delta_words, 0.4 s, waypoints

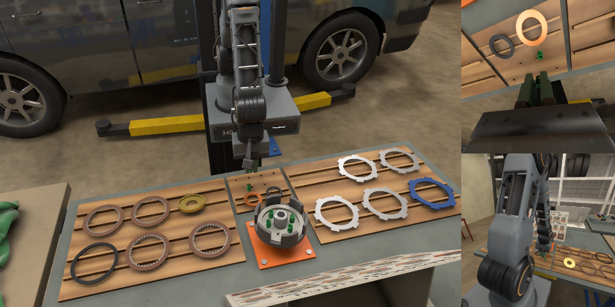R 28 596 658, 0 100 0, -100 0 -7, 12. Base. Camera 673, -3 64 77, 100 5 0

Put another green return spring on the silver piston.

R right 23 up 64 near 101 close 2
